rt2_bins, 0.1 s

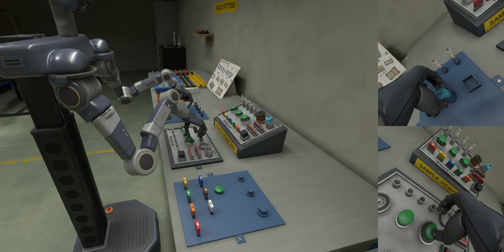R 488 -40 54, 0 -1 -100, 100 0 0, 41, tips 15 18 124, 24 74 125, 6 75 125, -10 40 66, -22 39 60. L 522 342 53, 0 0 -100, -100 1 0, 21, tips 15 -29 124, 24 -64 125, 6 -65 125, -10 -40 61, -21 -40 55. Base. Camera 286 -843 544, 19 86 -47, 98 -22 -1

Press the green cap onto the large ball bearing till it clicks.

0 128 128 124 128 128 128 148 128 128 128 128 128 128 128 128 128 128 128 128 128 128 128 128 128 128 128 128 128 238 128 128 128 128 128 128 128 128 128 128 128 127 128 128 128 128 128 128
